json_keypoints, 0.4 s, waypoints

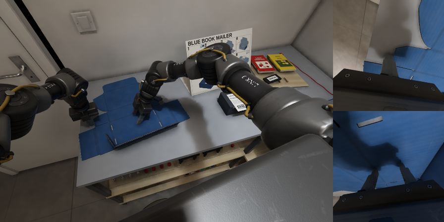R 595 -52 18, -2 47 -88, -100 -5 0, 59. L 648 173 15, -1 7 -100, 4 -100 -7, 0. Base. Camera 116 -28 669, 56 -23 -80, -37 -93 0
{"right": {"points": [597.3, -108.9, 123.5, 634.5, -50.1, 18.1, 555.5, -53.7, 17.8]}, "left": {"points": [648.7, 165.3, 134.7, 648.3, 163.3, 14.3, 647.4, 183.3, 15.6]}, "base": [0.0, 0.0, 0.000]}

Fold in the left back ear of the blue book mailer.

{"right": {"points": [594.7, -108.4, 112.1, 632.0, -50.5, 6.0, 552.1, -54.3, 6.1]}, "left": {"points": [650.8, 156.2, 133.7, 650.4, 154.3, 13.3, 649.5, 174.2, 14.6]}, "base": [0.0, 0.0, 0.001]}
